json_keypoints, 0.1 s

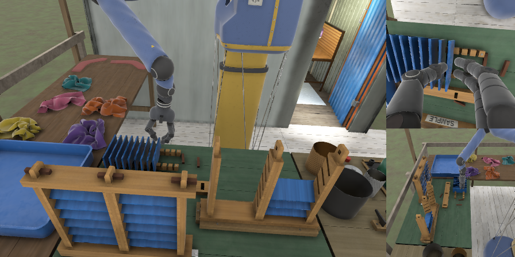R 593 -477 921, 0 -14 -99, -2 99 -14, 14, tips 0 -19 176, 15 18 178, -15 18 178. Base. Camera 1441 -306 1613, -81 -2 -59, -5 100 4
{"arm": {"points": [592.7, -459.7, 1040.2, 593.5, -493.6, 923.8, 592.9, -459.9, 919.0], "thumb": [0.0, -18.7, 176.4], "index": [15.2, 17.8, 178.2], "middle": [-15.2, 17.7, 177.8]}, "base": [0.0, 0.0, 0.000]}

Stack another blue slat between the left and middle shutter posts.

{"arm": {"points": [590.8, -466.6, 1028.4, 590.7, -499.3, 911.8, 590.7, -465.9, 907.3], "thumb": [0.0, -18.8, 176.2], "index": [15.2, 17.0, 178.0], "middle": [-15.2, 17.8, 177.7]}, "base": [0.0, -0.1, -0.001]}
